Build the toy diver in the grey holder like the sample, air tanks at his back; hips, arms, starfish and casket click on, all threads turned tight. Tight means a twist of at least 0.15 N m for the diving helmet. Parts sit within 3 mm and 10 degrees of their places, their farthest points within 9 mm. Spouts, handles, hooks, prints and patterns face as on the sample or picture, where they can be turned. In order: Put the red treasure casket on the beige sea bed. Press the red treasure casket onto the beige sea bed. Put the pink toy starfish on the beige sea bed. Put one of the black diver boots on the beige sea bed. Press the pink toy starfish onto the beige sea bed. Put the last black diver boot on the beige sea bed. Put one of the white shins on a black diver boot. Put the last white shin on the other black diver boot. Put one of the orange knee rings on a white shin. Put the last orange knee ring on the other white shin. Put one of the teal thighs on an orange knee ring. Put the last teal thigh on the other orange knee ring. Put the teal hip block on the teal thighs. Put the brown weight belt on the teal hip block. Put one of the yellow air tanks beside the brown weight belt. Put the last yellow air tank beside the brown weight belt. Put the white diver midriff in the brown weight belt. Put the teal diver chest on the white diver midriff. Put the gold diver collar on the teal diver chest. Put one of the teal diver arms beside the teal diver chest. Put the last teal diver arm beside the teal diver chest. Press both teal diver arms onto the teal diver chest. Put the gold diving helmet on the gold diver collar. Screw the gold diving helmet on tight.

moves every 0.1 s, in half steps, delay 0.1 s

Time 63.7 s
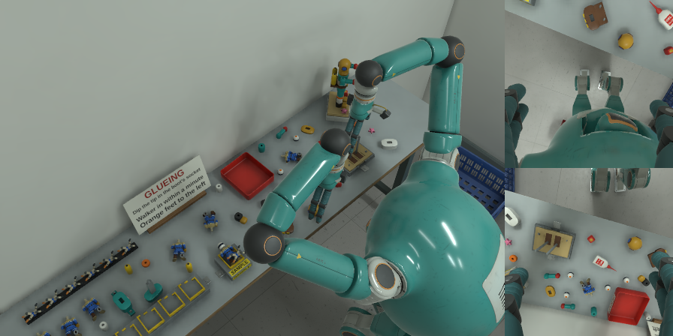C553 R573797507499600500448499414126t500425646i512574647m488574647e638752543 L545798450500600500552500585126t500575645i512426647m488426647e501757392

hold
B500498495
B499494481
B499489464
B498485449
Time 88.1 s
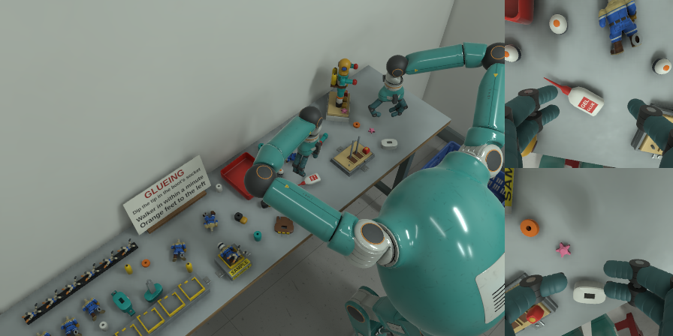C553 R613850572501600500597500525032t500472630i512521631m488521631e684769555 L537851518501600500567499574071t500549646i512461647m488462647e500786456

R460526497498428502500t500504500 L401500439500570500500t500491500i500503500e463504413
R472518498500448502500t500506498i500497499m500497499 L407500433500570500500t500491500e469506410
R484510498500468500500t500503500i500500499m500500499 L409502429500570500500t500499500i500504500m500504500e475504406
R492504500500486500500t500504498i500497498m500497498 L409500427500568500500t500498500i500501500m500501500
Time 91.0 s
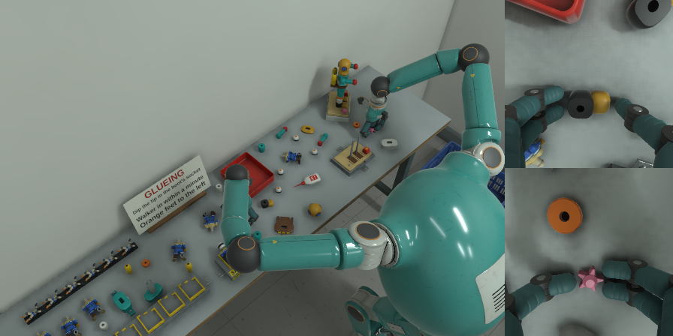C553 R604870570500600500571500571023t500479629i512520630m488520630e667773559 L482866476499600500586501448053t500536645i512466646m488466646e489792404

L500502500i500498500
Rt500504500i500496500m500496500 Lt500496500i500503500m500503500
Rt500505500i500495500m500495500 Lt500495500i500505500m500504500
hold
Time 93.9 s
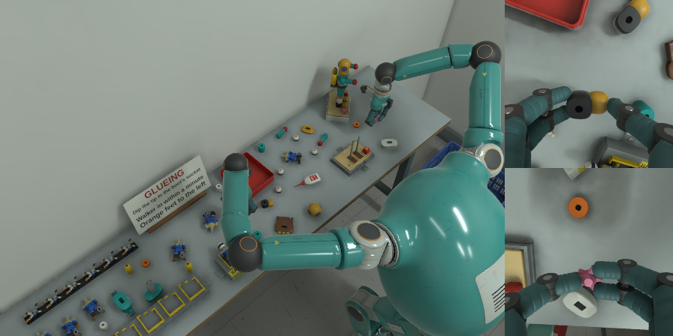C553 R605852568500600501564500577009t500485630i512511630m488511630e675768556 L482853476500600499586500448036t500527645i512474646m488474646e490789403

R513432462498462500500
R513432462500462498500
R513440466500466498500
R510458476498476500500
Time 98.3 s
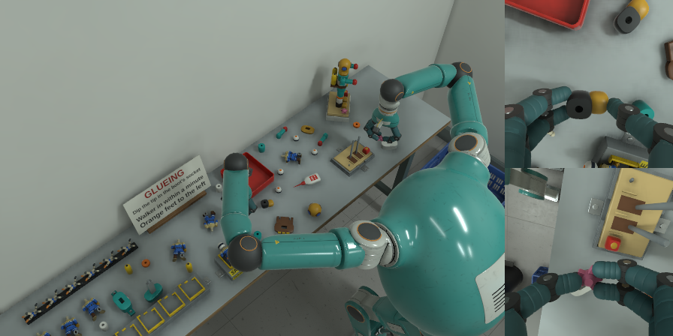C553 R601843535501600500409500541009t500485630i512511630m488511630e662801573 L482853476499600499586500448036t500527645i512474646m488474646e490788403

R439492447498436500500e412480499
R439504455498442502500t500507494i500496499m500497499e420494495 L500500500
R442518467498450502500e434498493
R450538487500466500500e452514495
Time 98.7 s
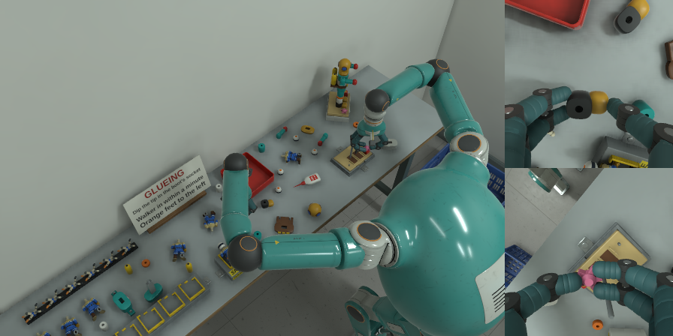C553 R589843526500600500400500502010t500485629i512512630m488511630e647799572 L482853476499600499586500448036t500527645i512474646m488474646e490789403

R458554507500480500500e474528498
R466564519
R474562522
R482546518
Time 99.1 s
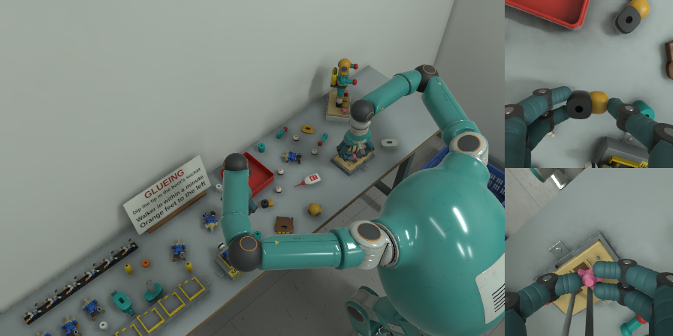C553 R580855528501600500401501489010t500485629i512512630m488512630e639804571 L482853476500600499586500448036t500527645i512474646m488474646e490789403

R488530512
R494514506
hold
hold
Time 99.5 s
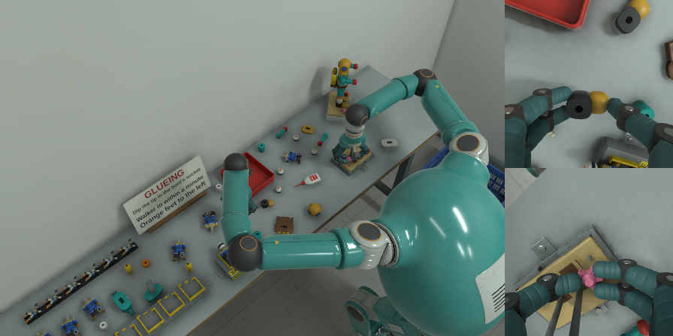C553 R578860530500600500401500489010t500485629i512512630m488512630e639808571 L482853476500600499586500448036t500527645i512474646m488474646e490789403

R500500498
R500500492500502498500
R500502486500504498500
R500504486500504498500
R502504486500502496500
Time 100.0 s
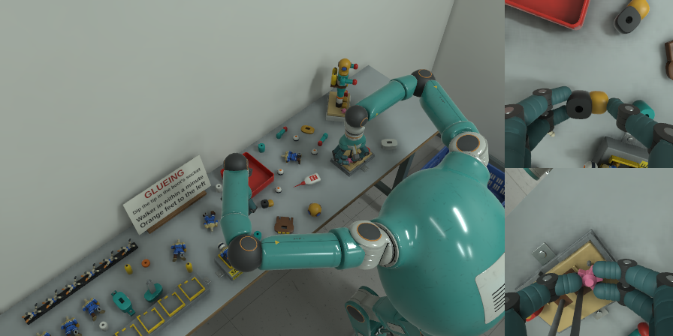C553 R578861528502600500400502491010t500485629i512512630m488512630e637809571 L482853476500600499586500448036t500527645i512474646m488474646e490789403

R502506490
R500510496500502498500
R500510500
R500508500
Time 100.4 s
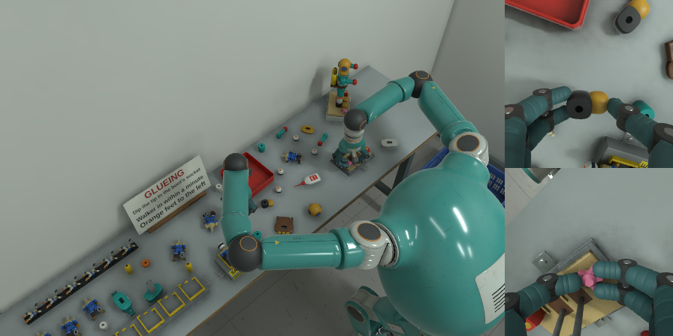C553 R578862526503600500400503492010t500485629i512512630m488512630e636809570 L482853476500600499586500448036t500527645i512474646m488474646e490789403

R500506500
hold
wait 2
Rt500504498i500498500m500498500
Rt500500501i500499500m500499500
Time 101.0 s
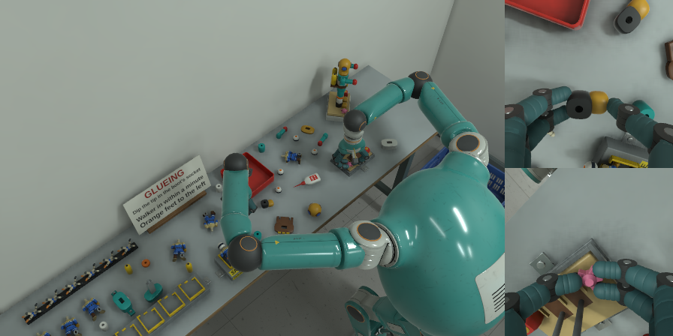C553 R578863526503600500400503492010t500485629i512512630m488512630e636810570 L482853476500600499586500448036t500527645i512474646m488474646e490789403

Rt500498500i500501500m500501500
Rt500497500i500503500m500503500
Rt500496499i500505500m500505500
Ri500505500
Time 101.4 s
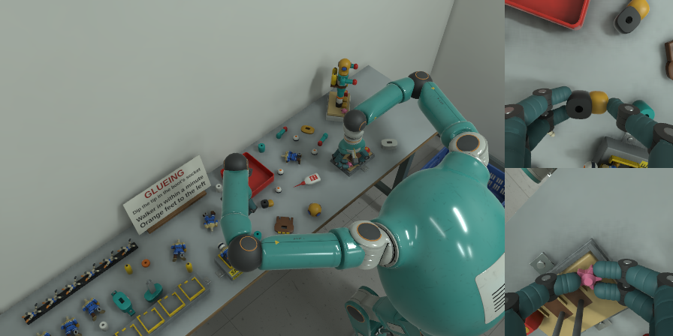C553 R578863526503600500400503492012t500483630i512513631m488513631e636810570 L482853476500600499586500448036t500527645i512474646m488474646e490789403

Rt500499500
Rm500502500
R500494500
R500486500
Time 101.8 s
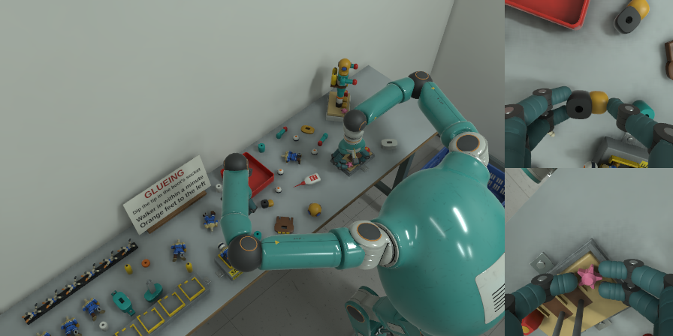C553 R578863526503600500400503492019t500481629i512517631m488517631e636810570 L482853476500600499586500448036t500527645i512474646m488474646e490789403

R496482500500500502500
R490484498
R482490498500500504500
R478496498
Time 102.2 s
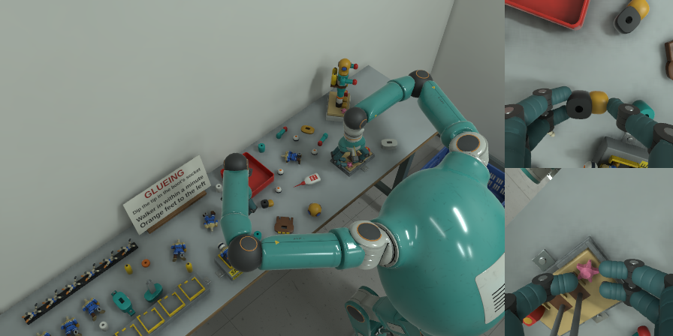C553 R576860526502600500400502492019t500481630i512517631m488517631e635808570 L482853476499600499586500448036t500527645i512474646m488474646e490789403

R482502500500500504500
R492510500
R500516500
R500520500
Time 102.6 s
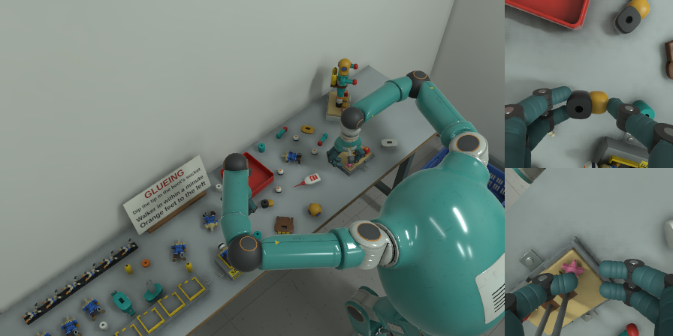C553 R573861526500600500400500492019t500481630i512517631m488517631e634810570 L482853476500600499586500448036t500527645i512474646m488474646e490789403

R500520500
R500524500
R498526500500500500500
R498530500t500499505
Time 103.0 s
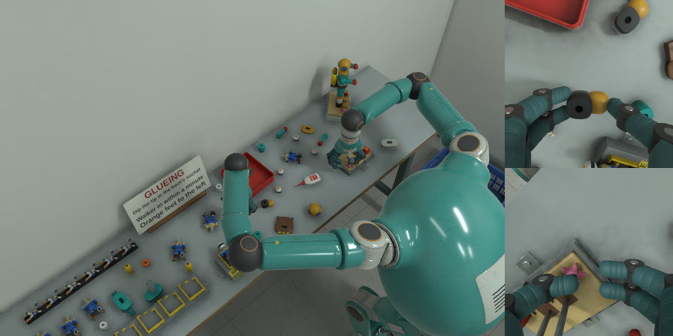C553 R574863526500600500400500492018t500482625i512517631m488517631e634811570 L482853476499600499586500448036t500527645i512474646m488474646e490789403

R496530500
Rt500498509
R496522500t500498510
R496512500t500497511
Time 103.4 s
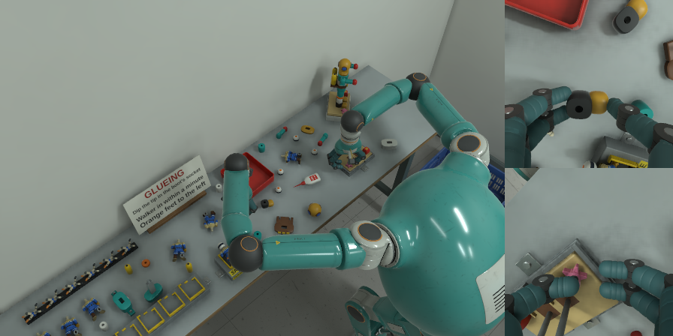C553 R574863526501600501400501492018t500483624i512517631m488517631e633811570 L482853476499600499586500448036t500527645i512474646m488474646e490789403

R496504500t500497511
R496496500t500496510
R498488500
R500480500
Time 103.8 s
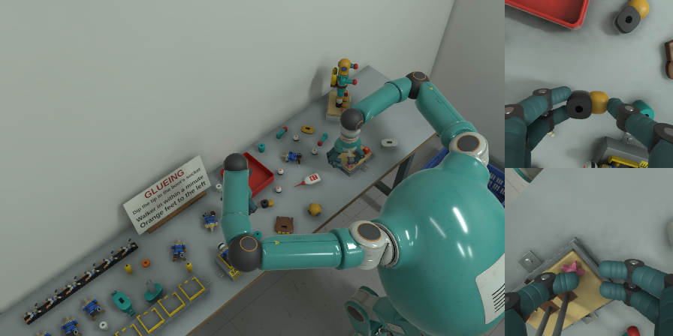C553 R573860526500600500400500492019t500481634i512517631m488517631e633809570 L482853476500600499586500448036t500527645i512474646m488474646e490789403

R500478500t500497501
Rt500501496
Rt500502494
hold
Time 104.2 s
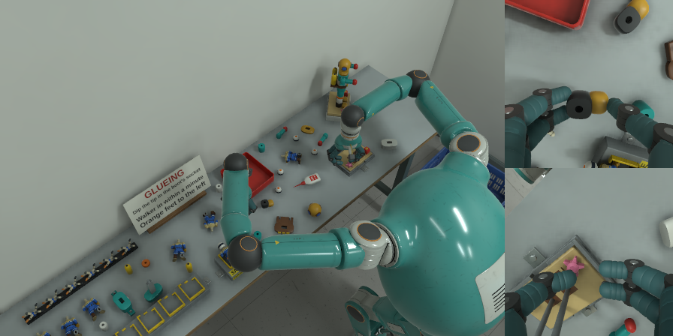C553 R573858526500600500400500492020t500480633i512517631m488517631e633808570 L482853476499600499586500448036t500527645i512474646m488474646e490789403

Rt500501497
R502494500 L506500502
R502482500 L514498508
R500462500 L532492520500502500500
R498442500e496460498 L552488531500506500500
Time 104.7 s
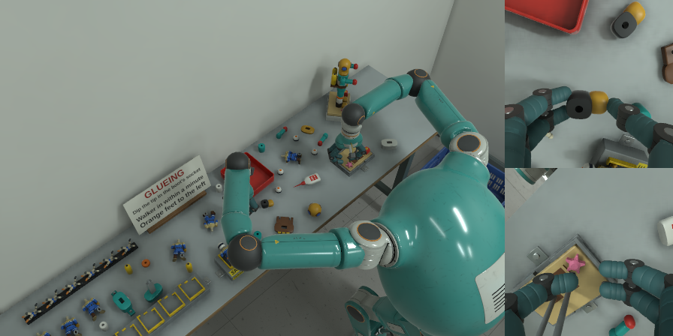C553 R573853526500600500400500492019t500481630i512517631m488517631e633805570 L486852478499600499585500448036t500527645i512474646m488474646e489789404

R504434504 L573486543500508498500
R514436510500504500500 L587484553500508498500e497492556
R528452518500510500500 L595482557500508500500e501486570
R542470529500514500500 L597480559500510500500
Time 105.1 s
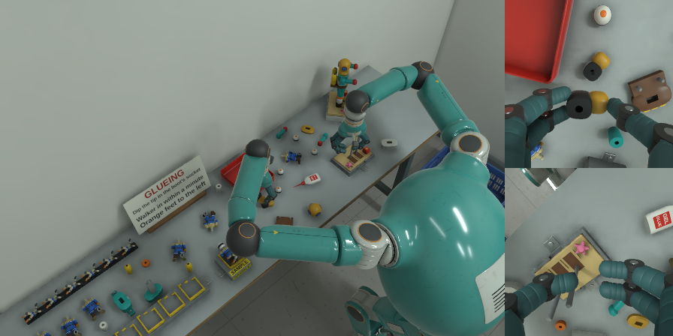C553 R575841527499600500400499495019t500481630i512517631m488517631e634798570 L501849488500600500582500443036t500527645i512474646m488474646e489788413

R561486541500518500500 L597482557500510500500
R577490553500524500500 L597482559500508498500
R589492559500528500500 L597480559500508498500
R595494563500530498500e628482494 L597480559500510500500e529482592
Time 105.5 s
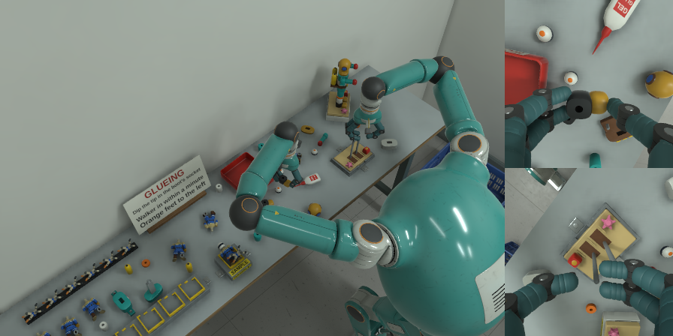C553 R592837539499600500401499513019t500481630i512517631m488517631e658795572 L525844503500600499578499437036t500527645i512474646m488474646e492786436

R597494565500532498500e630474480 L597482557502510500500
R595494563500530500500 L597480557502510500500
R587494557500526500500 L597480557500508498500
R571494547500522498500 L597480559500508498500
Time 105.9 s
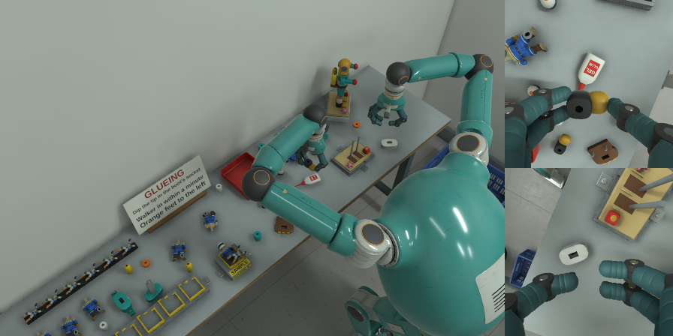C553 R611836551499600500406499533019t500481630i512517631m488517631e680791569 L544841514500600500573500432036t500527645i512474646m488474646e498783451

R557500537500518498500 L597482559500510500500
R544508531500516500500 L595482557502510500500t500491498m500509498e571484577
R532516524500512500500 L589484553502508500500e571482565
R518522512 L577486547502506500500
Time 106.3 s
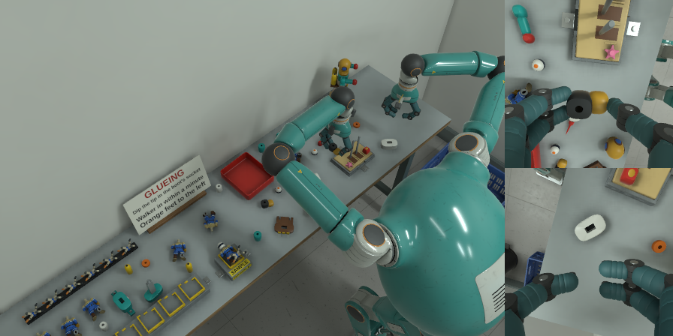C553 R623837560500600500411500546019t500481630i512517631m488517631e697786560 L568836528500600500568500427036t500527645i512474646m488474646e517779474

R508520504 L559488535500506498500
L538492521
R500502500500502500500 L520496512502502500500
hold
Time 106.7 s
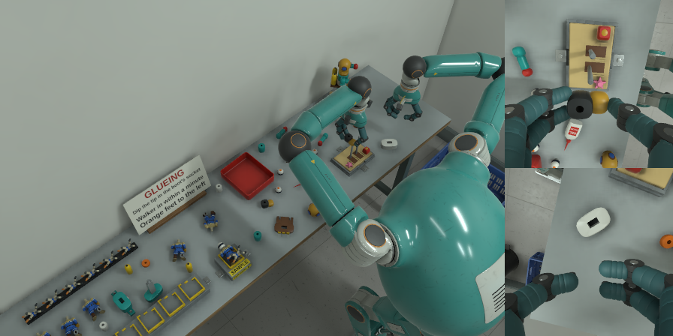C553 R624840561500600500412500547019t500481630i512517631m488517631e699786559 L577834534501600500566500425036t500528646i512474646m488475646e525779480

hold
hold
L500500500
L502500500
L508502500
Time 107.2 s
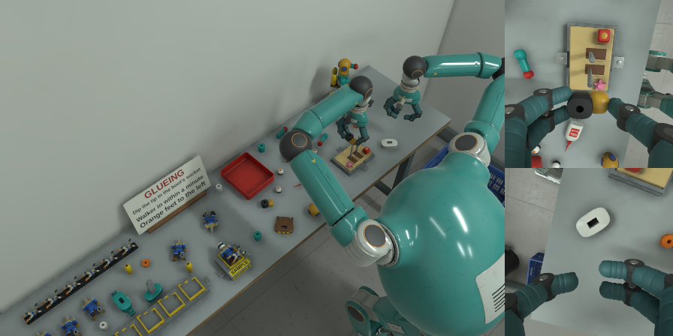C553 R624840561500600500412500547019t500481630i512517631m488517631e699786559 L577834534501600500566500425036t500528646i512474646m488475646e525779480

L516504502498502498500
L518506502
L516508502498500498500
L510510502
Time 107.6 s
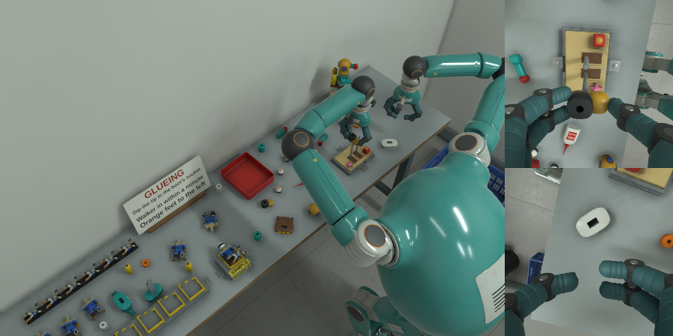C553 R624840561500600500412500547019t500481630i512517631m488517631e699786559 L580835534501600499565499424036t500528646i512474646m488475646e527780482

L504510500
L500510500
L500510500
L500506500
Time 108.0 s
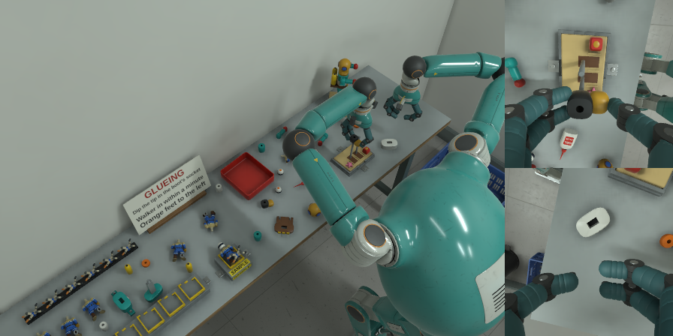C553 R624840561500600500412500547019t500481630i512517631m488517631e699786559 L581837534502600499565498424036t500528646i512474646m488475646e527781482

hold
hold
L500510500
L500522500
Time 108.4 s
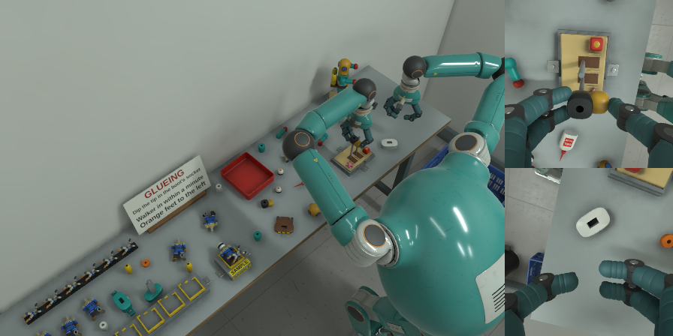C553 R624840561500600500412500547019t500481630i512517631m488517631e699786559 L581838534502600499565498424036t500528646i512474646m488475646e527781482

L500540500
L500552500
L500558500
L500560500
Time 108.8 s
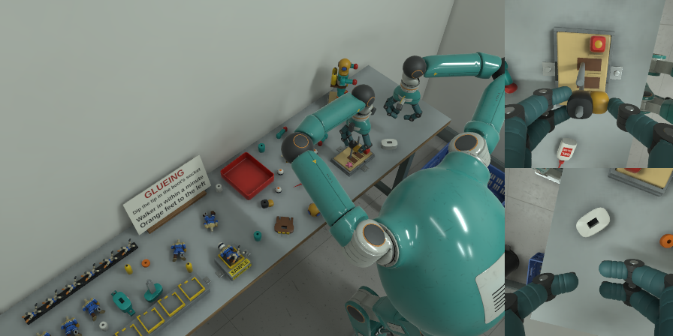C553 R624840561500600500412500547019t500481630i512517631m488517631e699786559 L581846534502600499565498424036t500528646i512474646m488475646e526786483

L500554500
L500546500
L500532500
L500518500t500492499i500506499m500506499
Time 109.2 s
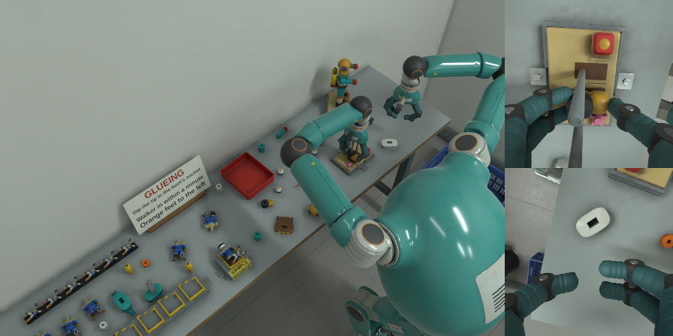C553 R624840561500600500412500547019t500481630i512517631m488517631e699786559 L582859534502600499565498424036t500528646i512474646m488475646e526793484

Lt500497500i500502500m500502500
L500502500t500501500i500499500m500499500
Lt500502499i500498500m500498500
Lt500503499i500496500m500496500
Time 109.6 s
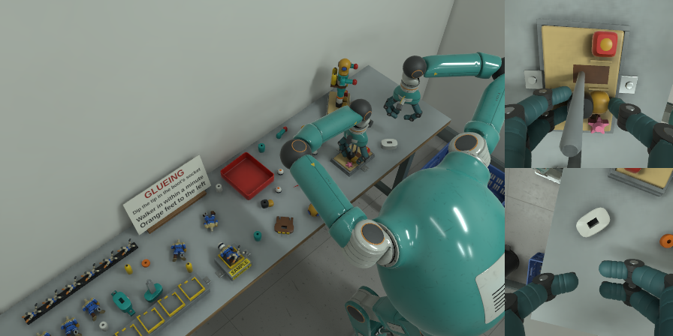C553 R624840560500600500412500547019t500481630i512517631m488517631e699786559 L582860534502600499565498424038t500529646i512473646m488474646e526793485

Lt500504500i500496500m500495500
Lt500503500i500496500
Li500496500m500496500
Li500496500m500496500
hold
